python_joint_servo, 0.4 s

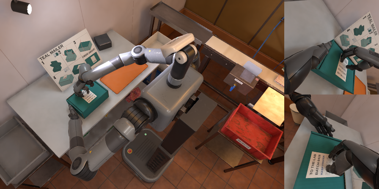R joints 75 -2 -88 47 86 -48 -3, 554 185 974, -14 -22 -97, 37 89 -26, 24, tips 17 25 124, 25 65 124, 6 67 124, -15 69 121. L joints 2 72 -38 103 135 -11 33, 487 256 977, 26 -94 -20, -74 -33 59, 28, tips 58 -103 74, 33 -142 97, 6 -153 101, -22 -144 97. Torso joints 856. Base. Camera -110 472 2156, 27 -42 -87, -74 -67 9
right.servo_j([1.310, -0.032, -1.539, 0.827, 1.507, -0.833, -0.060])
right.gripper.move(0.024)
right.move_thumb(0.017, 0.025, 0.124)
right.move_index(0.025, 0.065, 0.124)
right.move_middle(0.006, 0.067, 0.124)
right.move_ring(-0.015, 0.069, 0.121)
left.servo_j([0.028, 1.256, -0.666, 1.804, 2.364, -0.195, 0.573])
left.gripper.move(0.028)
left.move_thumb(0.058, -0.103, 0.074)
left.move_index(0.033, -0.142, 0.097)
left.move_middle(0.006, -0.153, 0.101)
left.move_ring(-0.022, -0.144, 0.097)
torso.move(0.856)
base.move(0.000, 0.000, 0.000)

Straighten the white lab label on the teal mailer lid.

right.servo_j([1.303, -0.040, -1.545, 0.825, 1.506, -0.832, -0.057])
right.gripper.move(0.036)
right.move_thumb(0.017, 0.026, 0.123)
right.move_index(0.027, 0.083, 0.126)
right.move_middle(0.006, 0.074, 0.126)
left.servo_j([0.031, 1.252, -0.665, 1.796, 2.364, -0.202, 0.574])
left.move_middle(0.005, -0.152, 0.102)
left.move_ring(-0.022, -0.144, 0.098)
